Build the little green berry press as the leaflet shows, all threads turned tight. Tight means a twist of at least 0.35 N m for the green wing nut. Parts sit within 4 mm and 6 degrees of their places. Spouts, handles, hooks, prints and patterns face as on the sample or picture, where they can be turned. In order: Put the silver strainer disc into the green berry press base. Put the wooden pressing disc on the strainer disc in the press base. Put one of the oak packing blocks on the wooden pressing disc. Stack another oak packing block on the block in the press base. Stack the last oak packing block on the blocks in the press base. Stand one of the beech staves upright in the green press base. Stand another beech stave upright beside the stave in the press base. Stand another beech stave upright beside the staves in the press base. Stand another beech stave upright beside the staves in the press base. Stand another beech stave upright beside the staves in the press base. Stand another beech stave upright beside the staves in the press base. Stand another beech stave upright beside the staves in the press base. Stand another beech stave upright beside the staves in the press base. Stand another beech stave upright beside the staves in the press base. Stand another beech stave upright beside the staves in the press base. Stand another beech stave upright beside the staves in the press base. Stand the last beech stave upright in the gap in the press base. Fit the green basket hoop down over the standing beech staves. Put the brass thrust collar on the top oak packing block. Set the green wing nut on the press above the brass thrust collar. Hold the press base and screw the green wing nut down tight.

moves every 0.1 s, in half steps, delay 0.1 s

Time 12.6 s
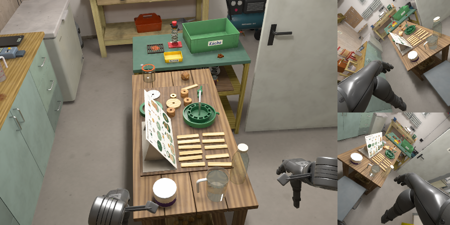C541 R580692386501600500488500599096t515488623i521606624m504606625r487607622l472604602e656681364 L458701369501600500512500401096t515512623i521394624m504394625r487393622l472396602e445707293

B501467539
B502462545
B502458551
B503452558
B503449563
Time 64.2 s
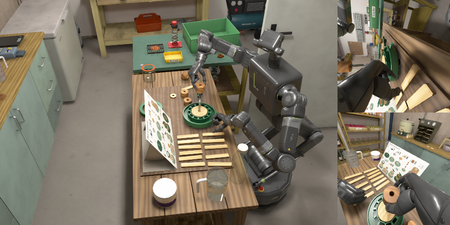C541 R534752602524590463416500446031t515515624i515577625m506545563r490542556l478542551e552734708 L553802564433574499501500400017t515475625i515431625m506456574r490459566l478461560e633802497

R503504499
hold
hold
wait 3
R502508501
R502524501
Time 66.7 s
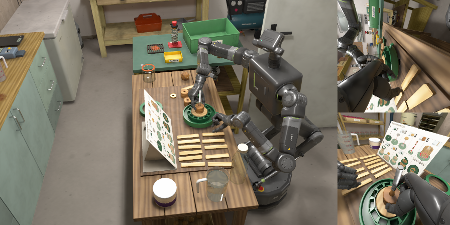C541 R534791602524590463416500446031t515515624i515577625m506545563r490542556l478542551e553750712 L553802564433574499501500400017t515475625i515431625m506456574r490459566l478461560e633802497

Rt500499500i500501500
Rt500498500i500502500
Rt500498500i500502500
Rt500497500i500503500
Rt500494500i500506500m500499504r500500503l500499501
Rt500495500m500498507r500499504l501498505
Rt500497500m500499509r500498507l500499504
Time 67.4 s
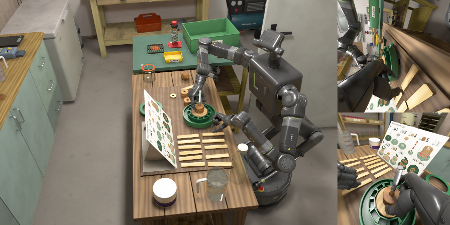C541 R534791602524590463416500446040t515509624i515583625m506544565r490542557l478541552e553750712 L553802564433574499501500400017t515475625i515431625m506456574r490459566l478461560e633802497

Rl500499503
R501494503m500501504r500501503l500500502
R498488506r500500502
R490480517m500500502r500500502l501500502
R482470534
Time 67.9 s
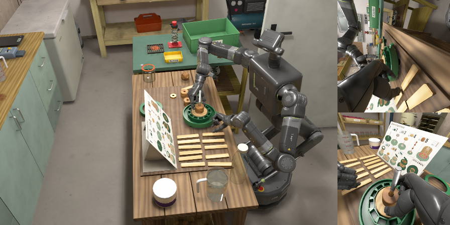C541 R533789603524590463416500446042t515507624i515585625m506544574r490541564l478540557e553749713 L553801564433574499501500400017t515475625i515431625m506456574r490459566l478461560e633802497

R472470548500494500500r500500502l500500502
R467476556500486500500
R467492556500478500500l500500501
R474506550500470500500
R479516546500464500500r500499500e515506516
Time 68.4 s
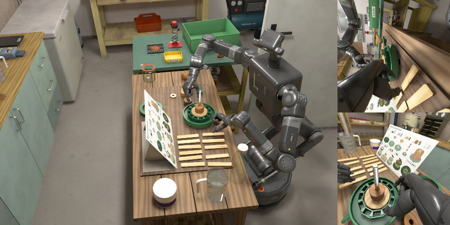C541 R527785615528590466422500437042t515507624i515585625m506543574r490541566l478540559e559749720 L553801564433574499501500400017t515475625i515431625m506456574r490459566l478461560e633802497

R483520543500460500500l501499501e505506504
R483520543500460500500
R483522541500460500500
R484520539499460502500
R484520539501458503500
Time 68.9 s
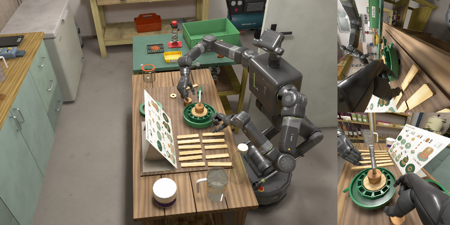C541 R522791626538589477447500415042t515507624i515585625m506543574r490540566l479539560e561751721 L553801564433574499501500400017t515475625i515431625m506456574r490459566l478461560e633802497

R486520540502460501500
R487518536500462500500
R489514530500470500500
R493510521499478502500
R498506512500488500500
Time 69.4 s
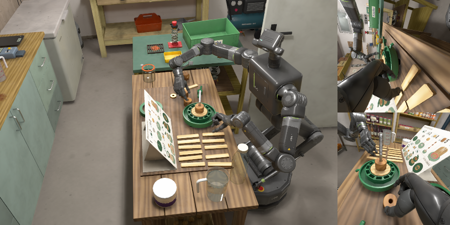C541 R519795635543590489475500403042t515507624i515585625m506543574r490540566l479539560e558755718 L553801564433574499501500400017t515475625i515431625m506456574r490459566l478461560e633802497

R501500504500494500500
hold
hold
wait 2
R503504499
R503512499
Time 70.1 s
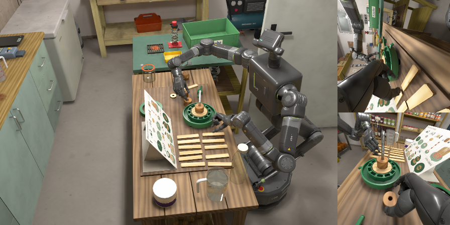C541 R518796636543590491479500402042t515507624i515585625m506543574r490540566l479539560e557755717 L553801564433574499501500400017t515475625i515431625m506456574r490459566l478461560e633802497

R503526499
R503536499
R503540499e499506497
R502534501
R500522500
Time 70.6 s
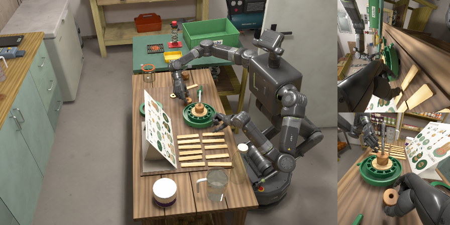C541 R518804636543590491479500402042t515507624i515585625m506543574r490540566l479539560e557757716 L553801564433574499501500400017t515475625i515431625m506456574r490459566l478461560e633802497

R503514499
hold
R503500499
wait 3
Rt500505500i500495500
hold
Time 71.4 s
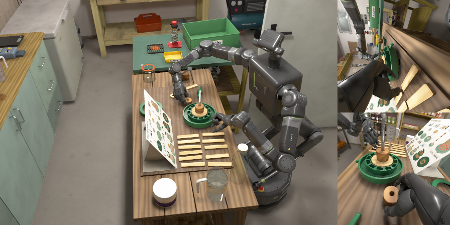C541 R518807636543590491479500402042t515507624i515585625m506543574r490540566l479539560e557758716 L553801564433574499501500400017t515475625i515431625m506456574r490459566l478461560e633802497

Ri500495500
Rt500504500i500495500
Ri500495500
Rt500503500i500495500
Rt501500500i500499500
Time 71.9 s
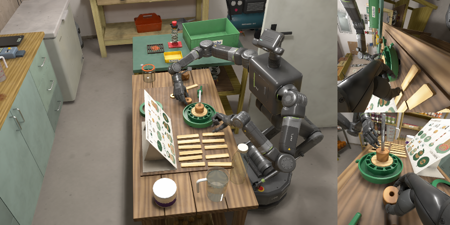C541 R518807636543590491479500402033t515513624i515578625m506543574r490540566l479539560e557758716 L553801564433574499501500400017t515475625i515431625m506456574r490459566l478461560e633802497

Rt501506499i501494499m500500499r500501499l500501499
Rt500512499i501489499m500500497r500500497l501500497
Rt500515498i501486498
R502492501m500500497r500500497l501500497
R502486501t501516498i502484497m500500497r500500497l501500497
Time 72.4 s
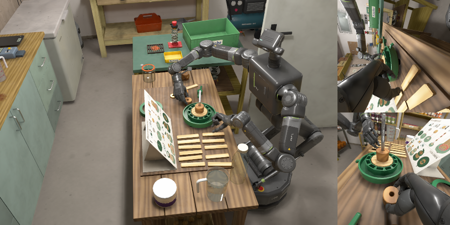C541 R518807636543590491479500402030t515515624i515576625m506543572r490540564l479539557e557758716 L553801564433574499501500400017t515475625i515431625m506456574r490459566l478461560e633802497

R504468495m500500497r500500497
R507446487m500500497r500500497l500500498
R512422477
R519402464m500500497r500501497l500501498
R526394452e485464484
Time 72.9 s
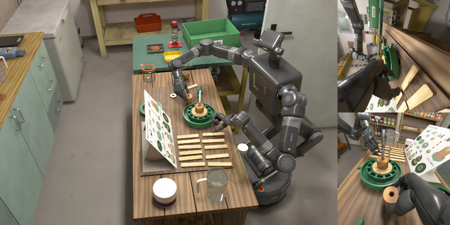C541 R519795634543590491479500402030t515515624i515576625m506543568r490540560l479539554e556755716 L553801564433574499501500400017t515475625i515431625m506456574r490459566l478461560e633802497

R525390447m500500497r500501498l500501498e479460476
R526390445e477458470
R526390445
R528390444m500501498r500501499l500501499
R528390444500500500500
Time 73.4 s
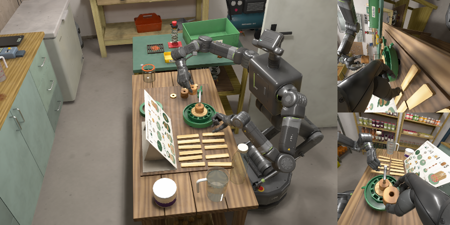C541 R525768621543590491479500402030t515515624i515576625m506544564r490541557l478540552e552746710 L553802564433574499501500400017t515475625i515431625m506456574r490459566l478461560e633802497

R530400441
R534414434m500501500r499501499l500501500e480450450
R534444434
R529474442
R520502462
